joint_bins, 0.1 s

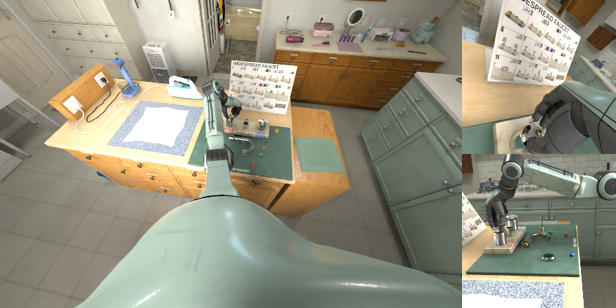R joints 3 47 64 -32 -91 56, 802 -142 115, 0 0 -100, 42 -91 0, 28, tips 19 32 149, 31 80 150, 8 80 150, -13 51 67. Torso joints 654. Camera 100 -13 762, 55 -10 -83, -18 -98 0

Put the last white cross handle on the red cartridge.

128 128 128 128 128 128 32 129 124 129 128 129 128 128 129 128 128 128 128 128
